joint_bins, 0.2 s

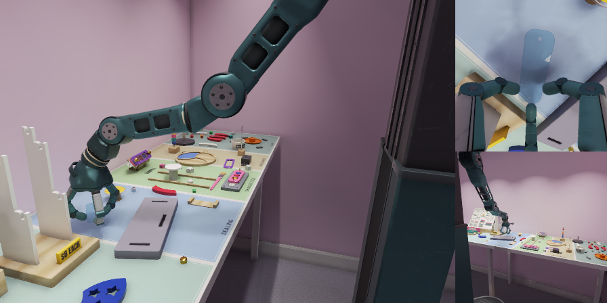R joints -11 29 48 11 -38 163, 581 112 26, 1 0 -100, -93 -37 -1, 38, tips 0 -29 137, 25 15 137, -21 12 135. Torso joints 797. Base. Camera 63 665 428, 29 -91 -30, -95 -31 3

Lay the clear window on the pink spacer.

128 126 135 127 123 130 40 128 128 128 128 128 128 128 128 128 128 128 128 128
